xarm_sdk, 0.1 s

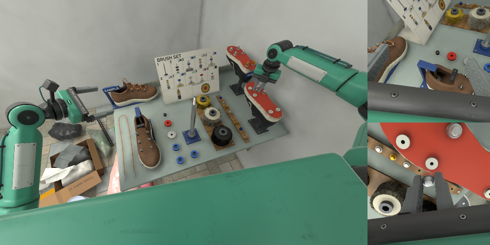R 618 -504 230, 1 0 -100, -63 -78 -1, 17. L 550 230 353, 55 -71 -44, -83 -47 -29, 110. Base. Camera 124 -14 765, 54 -10 -83, -18 -98 0
right.set_servo_cartesian([617.8, -503.9, 229.6, -179.6, -0.6, -39.2])
right.set_gripper_position(135)
left.set_servo_cartesian([549.6, 230.4, 353.2, -146.8, -58.4, -89.7])
left.set_gripper_position(850)
base.move(0.0, 0.0, 0.0)

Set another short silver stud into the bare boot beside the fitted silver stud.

right.set_servo_cartesian([618.9, -510.6, 227.2, -180.0, -0.7, -10.2])
right.set_gripper_position(0)
left.set_servo_cartesian([549.9, 230.7, 352.9, -146.7, -58.4, -89.8])
base.move(0.0, -0.2, 0.0)
